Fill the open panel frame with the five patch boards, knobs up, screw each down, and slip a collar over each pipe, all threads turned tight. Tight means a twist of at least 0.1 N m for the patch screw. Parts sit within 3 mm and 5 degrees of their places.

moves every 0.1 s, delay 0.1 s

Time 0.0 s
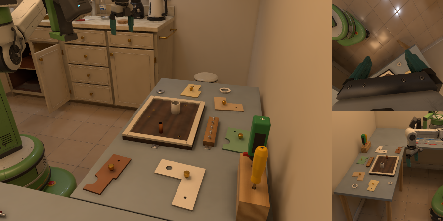C529 R445570578493599509570498571094e370527542

hold
B501503505
B502510517
B503519533
B504527547
B505533557
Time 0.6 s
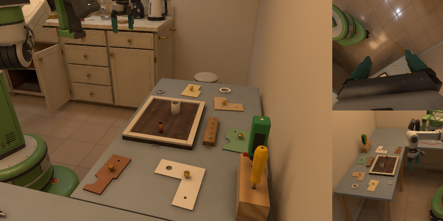C529 R443570597492599509563498578094e372527554

B505537563
B505538565
B505537563
B505532556
B504526545
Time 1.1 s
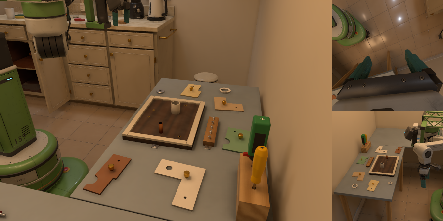C529 R431570644490599506543499590094e372527586

B503517530
B501508514
hold
hold
hold
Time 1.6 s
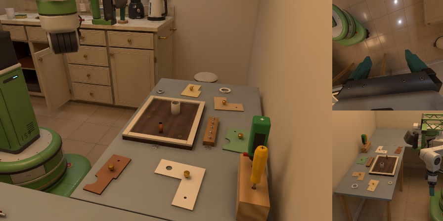C529 R426570655490599506538498593094e371527593

R500500500
R505503499500502500500
R513508498501505501500
R524515496501508502500e513511508
R535521493502512503500e519516511
R547528489502516504500e526520512
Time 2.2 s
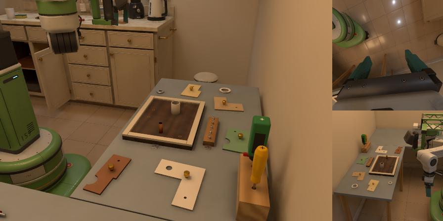C529 R434575654489599508546498589094e376531596

R557533483503519504500e532524513
R566538476504523503500e537528513
R574541467505526503500e543532511
R580543455505529502500e547535508
R583544443505531501500e552538504
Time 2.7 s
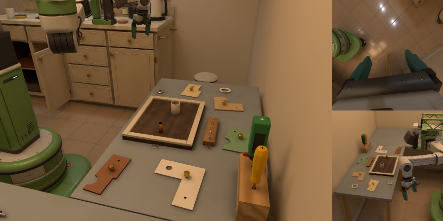C529 R469594641488597520579497562094e398547602

R583544431505533500500e553539499
R581543418505534498500e555539494
R575540407505535496500
R565535399504535495500e551541483
R551527401507533496500e548540479
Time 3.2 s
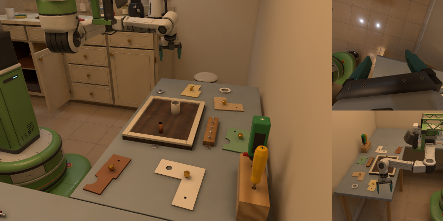C529 R509616603504595531599493509094e422563600

R534516419514528497500e543526478
R519502444521523498500e536511480
R511494460522518497500e527505484
R507490467520514496500e522503486
R504489471517512495500e518502488
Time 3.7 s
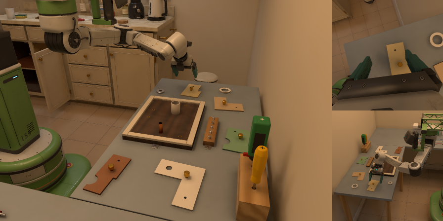C529 R526622564527583549591495458094e444575589

R503490475513510496500e515500490
R502492481509507497500e511501492
R501495487506505497500e507502494
R500498493
R500499498
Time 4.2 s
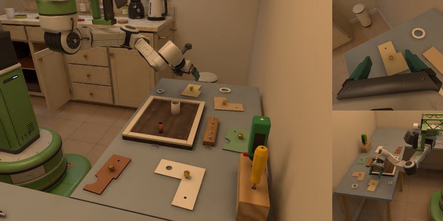C529 R528617551543567560582500442094e451576584

R500499500500500500500
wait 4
R500499501
hold
hold
hold
